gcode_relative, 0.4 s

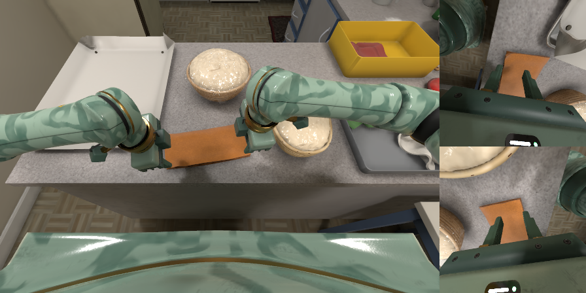R 380 -71 74, 17 9 -98, -97 -17 -19, 42. L 339 140 71, 19 -13 -97, 97 17 17, 42. Base. Head 0 60. Camera 119 0 499, 50 0 -87, 0 -100 0

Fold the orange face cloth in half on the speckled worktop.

T1 G91 G1 X-3.8 Y-4.9 Z-36.1 A-1.8 B-2.5 C-0.7 S41.7
T2 G91 G1 X-3.3 Y0.6 Z-36.8 A3.5 B-1.7 C0.4 S42.4
